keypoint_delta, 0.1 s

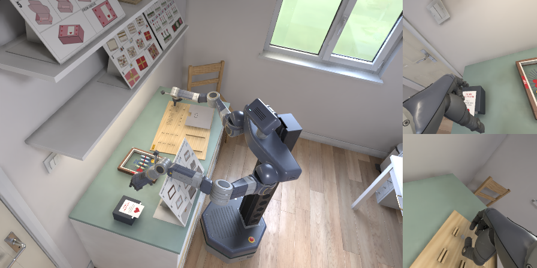R -82 1385 1721, 0 100 4, 10 -4 99, 9, tips 17 30 106, 18 63 108, 7 44 75, -10 40 66, -22 39 59. L -209 1221 811, -4 99 13, 98 2 17, 64, tips 15 7 125, 15 -101 125, 6 -44 74, -9 -40 66, -21 -40 60. Base. Camera 1422, 7 70 71, 100 -9 0

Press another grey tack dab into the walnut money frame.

R501519501499500496500499505t500500500i500500500m500500500r500500500l500500500 L500500500495501500504501501t501500500i500500500m500500500l500500500 B500500500
